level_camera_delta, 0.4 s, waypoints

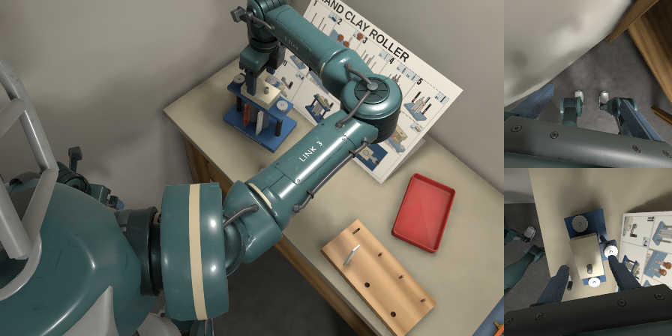R 44 781 620, 0 100 -1, 59 0 81, 66. L -349 959 378, 2 99 17, 99 1 -13, 110. Base. Camera 981, 3 89 45, 100 -3 0

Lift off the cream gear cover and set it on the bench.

R500531499500501500500 L500500500 B500500500
